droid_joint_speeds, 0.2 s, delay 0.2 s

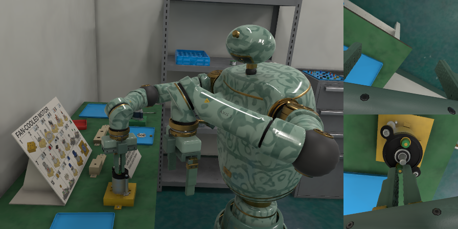R joints 93 11 -79 74 -141 117 109, 570 -33 130, 0 2 -100, -100 -6 0, 9. L joints 116 58 -86 108 148 -128 98, 480 287 269, 0 0 -100, 0 100 0, 110. Torso joints 234. Base. Camera 749 907 672, -34 -88 -33, -94 34 5

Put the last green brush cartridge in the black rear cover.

[0.00, 0.00, 0.00, 0.01, 0.00, 0.00, 0.00, 1.00, 0.00, 0.00, 0.00, 0.00, 0.00, 0.00, 0.00, 0.00, 0.000, 0.000, 0.000, 0.00]
